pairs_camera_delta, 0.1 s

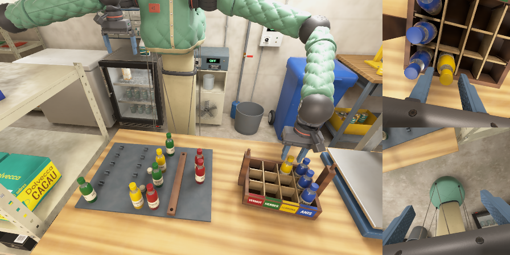R -307 -341 823, 1 78 63, -98 -11 14, 110. L 363 108 671, 1 78 63, -97 -15 20, 42. Base. Camera 643, -1 -78 -62

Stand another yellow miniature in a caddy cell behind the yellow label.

R: position x=+0 y=+0 z=+0 rotation rx=+0.0 ry=+0.0 rz=+0.0 | L: position x=-9 y=-27 z=-20 rotation rx=-0.1 ry=+0.0 rz=+0.0 | base forward=+0 left=+0 turn_left=+0.0
